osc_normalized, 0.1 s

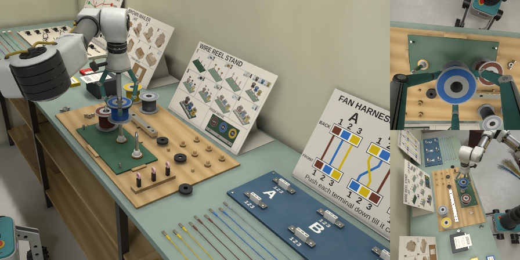R 560 -166 146, 1 6 -100, 22 97 6, 50, tips 0 -30 197, 28 17 198, -27 17 198. Base. Camera 295 -1312 747, 37 78 -50, 91 -40 5

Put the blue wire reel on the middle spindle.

[-0.004, -0.004, -0.057, 0.000, 0.000, 0.000, 0.60, 0.000, 0.000, 0.000, 0.000, 0.000, 0.000, 0.000, 0.000, 0.000, 0.000, 0.000, 0.000]
